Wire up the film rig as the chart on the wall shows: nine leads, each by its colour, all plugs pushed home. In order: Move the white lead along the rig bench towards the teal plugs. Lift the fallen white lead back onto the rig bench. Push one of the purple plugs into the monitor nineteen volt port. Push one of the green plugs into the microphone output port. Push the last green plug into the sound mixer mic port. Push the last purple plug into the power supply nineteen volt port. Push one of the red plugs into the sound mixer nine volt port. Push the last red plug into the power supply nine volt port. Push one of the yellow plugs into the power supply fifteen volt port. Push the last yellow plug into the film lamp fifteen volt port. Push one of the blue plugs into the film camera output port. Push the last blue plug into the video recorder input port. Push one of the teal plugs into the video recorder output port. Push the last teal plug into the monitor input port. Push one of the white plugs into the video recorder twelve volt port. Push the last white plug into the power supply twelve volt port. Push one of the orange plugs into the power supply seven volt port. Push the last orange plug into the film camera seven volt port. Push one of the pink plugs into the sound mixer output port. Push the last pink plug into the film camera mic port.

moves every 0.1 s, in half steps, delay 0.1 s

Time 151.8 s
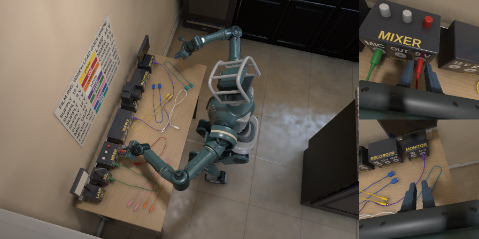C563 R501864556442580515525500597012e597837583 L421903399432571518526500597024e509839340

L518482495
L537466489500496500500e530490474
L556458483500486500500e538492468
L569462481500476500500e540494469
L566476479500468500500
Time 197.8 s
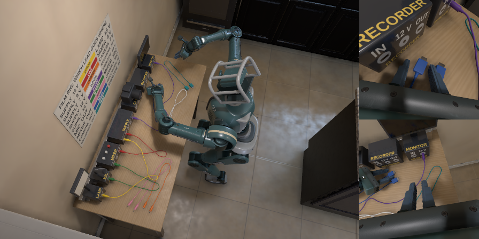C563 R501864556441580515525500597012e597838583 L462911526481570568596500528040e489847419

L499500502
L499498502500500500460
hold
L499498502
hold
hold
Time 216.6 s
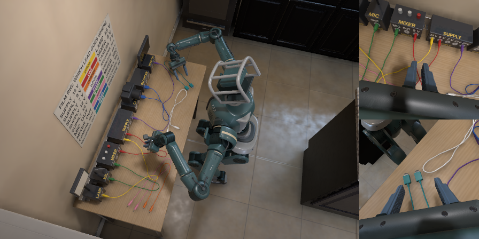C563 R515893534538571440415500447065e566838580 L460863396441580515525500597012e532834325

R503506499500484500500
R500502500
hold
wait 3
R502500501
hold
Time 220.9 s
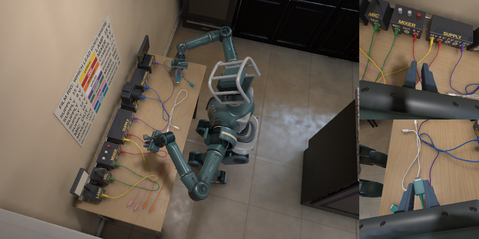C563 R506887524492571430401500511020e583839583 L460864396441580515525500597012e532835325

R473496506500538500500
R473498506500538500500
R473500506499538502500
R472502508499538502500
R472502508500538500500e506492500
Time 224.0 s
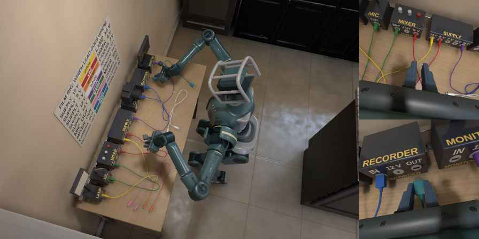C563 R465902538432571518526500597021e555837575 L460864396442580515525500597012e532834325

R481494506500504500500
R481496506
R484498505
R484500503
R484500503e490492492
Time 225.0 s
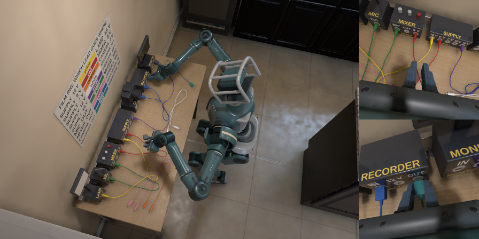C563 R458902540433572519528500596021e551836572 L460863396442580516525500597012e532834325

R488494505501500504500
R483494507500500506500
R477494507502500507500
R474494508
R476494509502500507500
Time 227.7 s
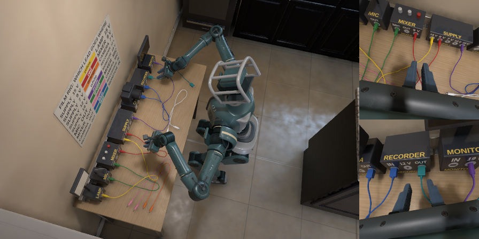C563 R472891537429570503503500600034e567833579 L460864396442580516525499597012e532834325

R527500494501462498500
R525502495500462500500
R526502498500462500500
R528504499500462500500e539518509
R526502498500462500500
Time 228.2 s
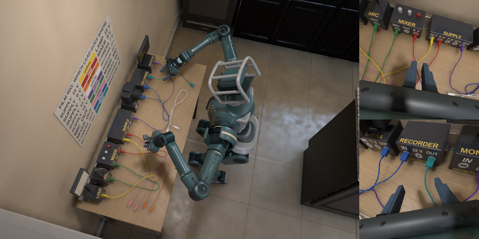C563 R479891535433571478469500595065e580835582 L460864396442580516525499597012e532834325

R526504498500460500500
R526502498502460501500
R528502497502462501500
R530504497501462498500
R530502497500460500500
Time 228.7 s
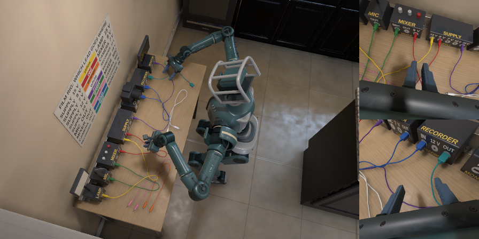C563 R487892535444571457439500579065e587839584 L460864396442580516525499597012e532834325

R530502497500460500500
R530502497500462500500
R530504499500462500500
R530504499500460500500
R530502499500460500500
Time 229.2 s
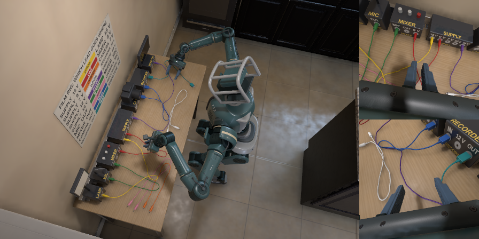C563 R495892535462570440415500553065e588841584 L460864396442580516525499597012e532834325

R530500499500462500500
R531502502500462500500
R531504502500462500500
R531504502500462500500e480494498
R531502502502462501500e478490497
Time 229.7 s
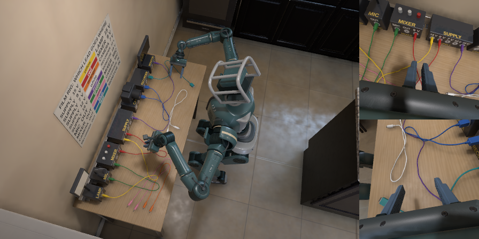C563 R503893535485570430402500521065e585842584 L460864396442580516525500597012e532834325

R530502504502462501500
R532502504501462498500
R530502504501462498500
R530504504500462500500
R532504504500462500500
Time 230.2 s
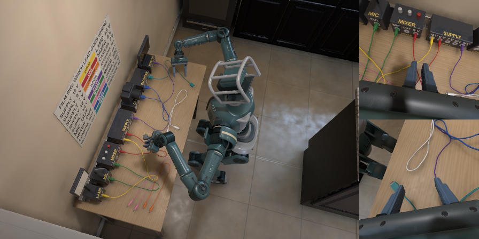C563 R511893536510570430401500486065e579841583 L460864396442580515525500597012e531834325

R532502506500462500500
R530502505500462500500
R530502505501462498500
R532502506503462499500
R531502508502462501500e485486495
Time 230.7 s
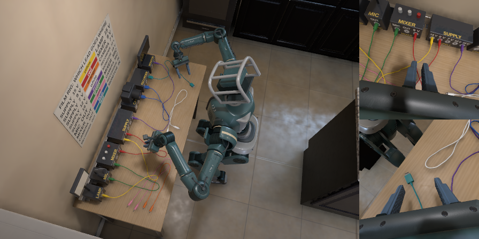C563 R518894537531570436410500455065e574841582 L460864396442580515525500597012e531834325

R527502507500466500500e483484494
R523502506500470500500
R517502506500478500500
hold
R502500501
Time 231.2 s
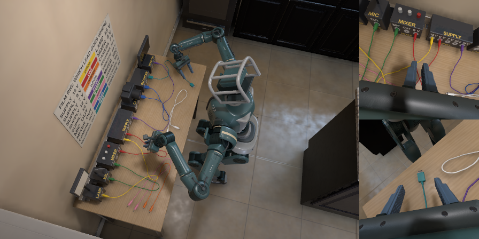C563 R525894539548571448427499431065e571839581 L460864396442580515525500597012e531834325

hold
hold
R508514488500500500471
R516530476500498500500
R525544468
R526548466
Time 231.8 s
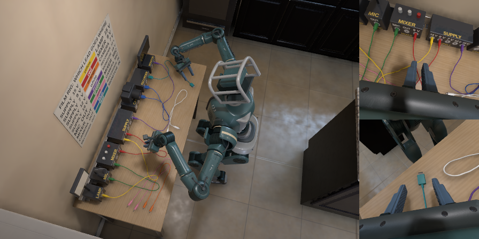C563 R527897537549571449428500431055e571840581 L460864396442580516525500597012e531834325

R522548471
R515544480500500500500
R510536489
R506528494
R503514497
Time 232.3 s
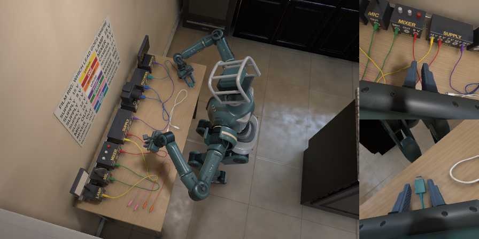C563 R532910530549570449428500430036e572844581 L460864396442580516525500597012e531834325

hold
hold
R500504500
R500500500500500500464
R500498500
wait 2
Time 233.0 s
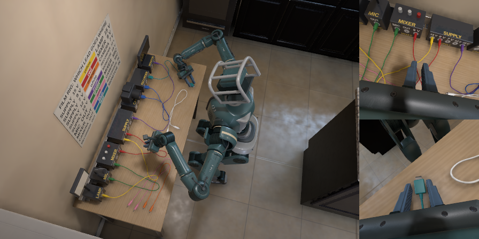C563 R532910530550570449428500430027e571844581 L460864396442580516525499597012e532834325

hold
hold
R500494500
R500470500500502500500e506482500
R497444501500504500500
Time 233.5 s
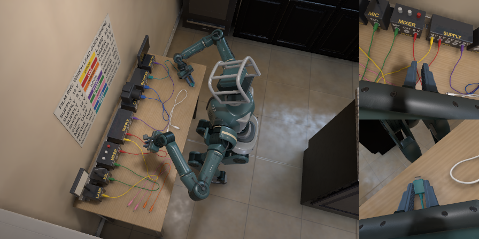C563 R532909530549570449428500430021e572844581 L460864396442580516525500597012e531834325

R489424503500516500500
R480422504500528500500
R475438506500536500500
R472460508498538499500
R470476509498538499500
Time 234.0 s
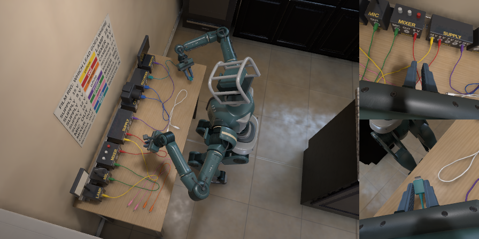C563 R528891531537571440415500447021e579839583 L460863396442580516525500597012e531835325

R470482509500538500500
R470486509500540500500
R472488510499540502500e528498503
R472490510499540502500
R472492510500538500500
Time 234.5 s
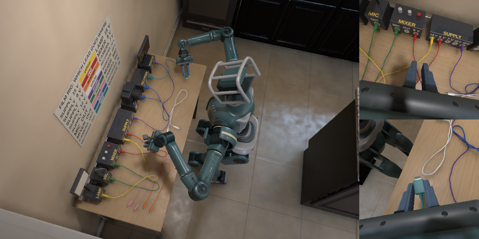C563 R520887534513571430402500481021e586840584 L460863396442580515525500597012e531835325

R471494512500538500500
R468492513500538500500
R470494513500540500500
R471496512500540500500
R471496512499538502500
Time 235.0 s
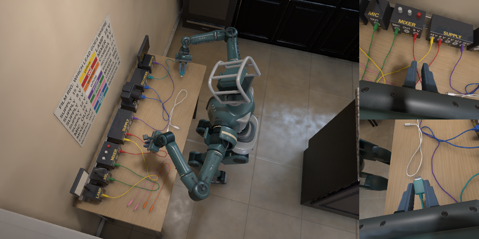C563 R513885536491571430401500513021e592841584 L460864396442580516525499597012e532834325

R470498513499538502500
R470500513500540500500
R472500516500540500500
R472500516500538500500
R472500516500538500500
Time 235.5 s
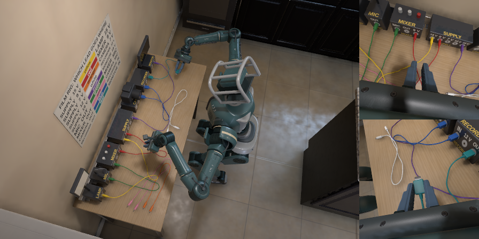C563 R504885540464570439414500550021e598843584 L460864396442580516525500597012e532834325

R472502516500540500500
R472504516500540500500
R474506517500538500500
R473506519500538500500
R473508519499540502500
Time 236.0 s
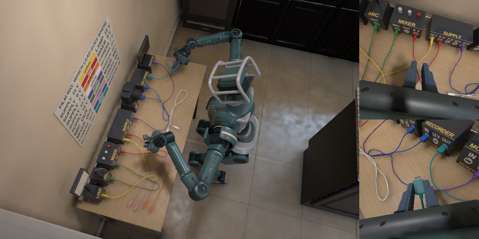C563 R497886545445571455436500577021e601844583 L460864396442580516525500597012e532834325

R474508517499540502500
R475510517500540500500
R475510517500540500500
R475512519500540500500
R475514519500538500500e475488500
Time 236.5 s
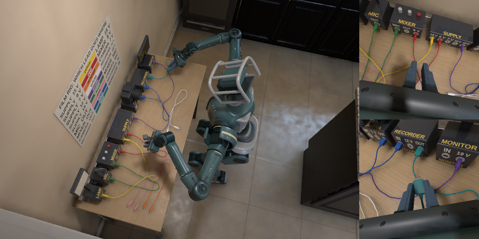C563 R490888549432570477468500595021e599844584 L460864396442580515525500597012e531834325

R474514521500540500500e470484501
R474514521500540500500
R472518520500540500500
R468522521500540500500
R458528524499540502500
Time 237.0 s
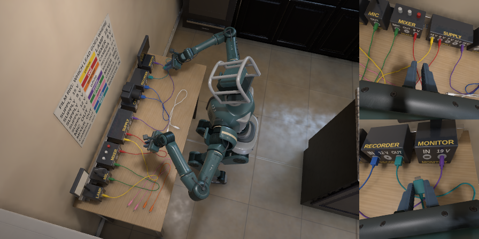C563 R483893554429570502503499600021e591841584 L460864396442580515525500597012e531834325

R451534526497536501500
R449538521498524499500
R455536517500512500500
R472522508
R491506503500502500500
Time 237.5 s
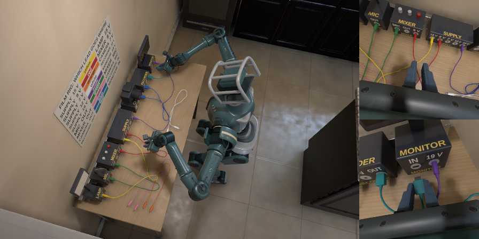C563 R472901559431571518525500597021e574841582 L460864396442580515525500597012e532834325

hold
hold
R500500500
R493498502500502500500
R484494503500504500500e481488494
R480494504500504500500e479488493
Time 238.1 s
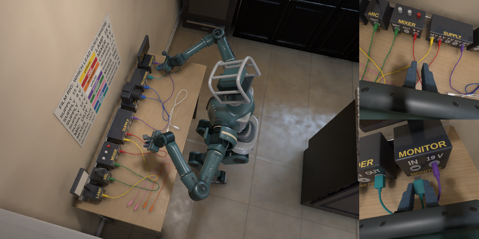C563 R470902560432571518526500597021e572841581 L460864396442580516525500597012e531834325

R482496505
R484500505
R486500504
R484500503
R484498505
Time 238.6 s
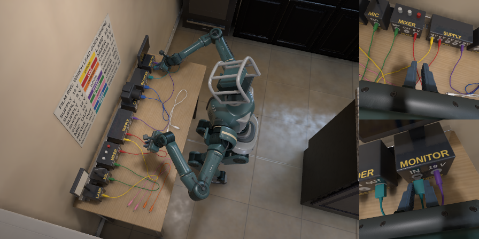C563 R465901561432571520528500596021e568839580 L460864396442580515525500597012e531834325

R486496504
hold
hold
hold
R488496505501500504500
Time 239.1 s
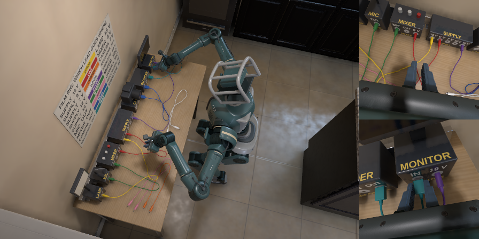C563 R464901561433571520528500596021e566839580 L460863396442580516525500597012e531834325

R481496506503500505500
R477496507
R474496508502500507500
hold
hold
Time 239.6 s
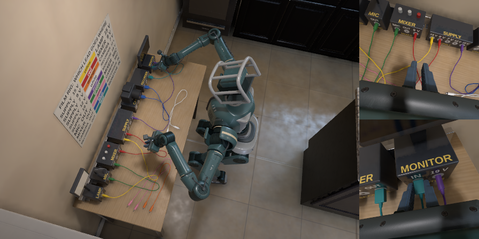C563 R463902562432571520528500596021e565839579 L460863396442580516525500597012e531834325

hold
hold
hold
R485496506
R490496505501502503500
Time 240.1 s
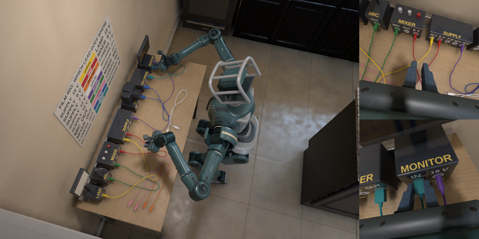C563 R463902562432571520528500596021e565839579 L460863396442580516525500597012e531834325

R497498503
R501498503500500500500
R502498501
hold
hold
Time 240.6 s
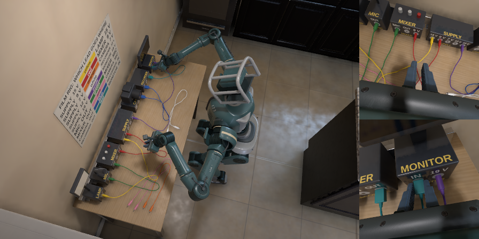C563 R463902562432571519527500596021e566839579 L460864396442580515525500597012e531834325

R502498501500502500513
hold
hold
hold
R509490497
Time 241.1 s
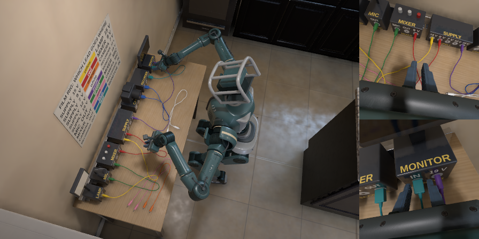C563 R463901562432571520528500596034e566839579 L460864396442580516525500597012e531834325

R529472488500498500500
R542458474500490500500
R546456456500478500500
R539466445500468500500e542486507
R527478444500464500500
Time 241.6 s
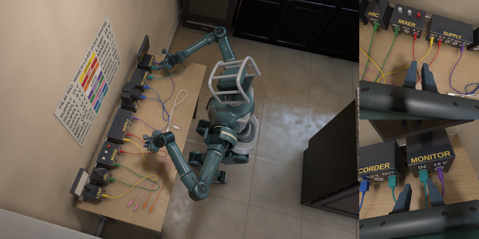C563 R471894557431571515521500598034e574838582 L460864396442580516525500597012e531834325

R516490444500462500531
R511496447500462500500
R507500447500462500500
R507502447500462500500
R507502447500462500500
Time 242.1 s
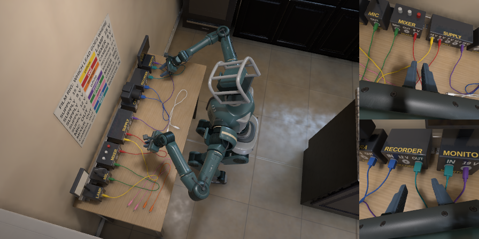C563 R476891541430570489483500599057e579837582 L460864396442580516525500597012e531835325

R507502447500462500500
R507502447500462500500
R507502447500462500500e484492497
R509502448500462500500e482492496
R509502448500462500500
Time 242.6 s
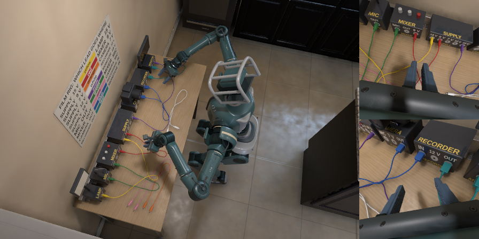C563 R477891527438570465451500587065e576836582 L460863396442580515525500597012e531834325

R510504449500462500500
R510502451500462500500
R510504451500462500500
R510502449500462500500
R512502449500462500500
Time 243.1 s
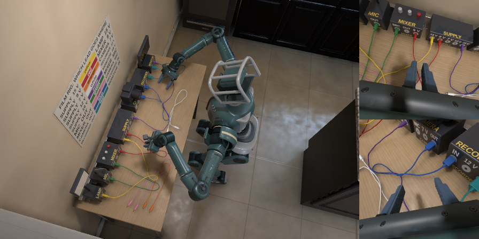C563 R480892513454570446424500565065e570837580 L460864396442580515525500597012e531834325

R512502451500462500500
R511502453500462500500
R512502451502462501500
R512502451500462500500
R511502453500462500500e456504479
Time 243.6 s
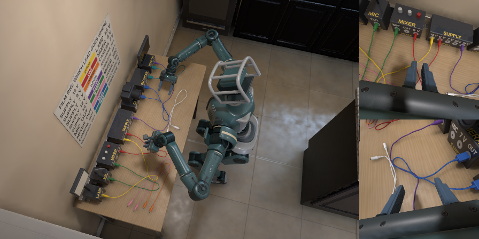C563 R483892500475571434407500536065e561840577 L460864396442580515525500597012e531834325

R511502453500462500500
R511502453500462500500
R513502454500464500500
R512502456500464500500
R510502455500462500500
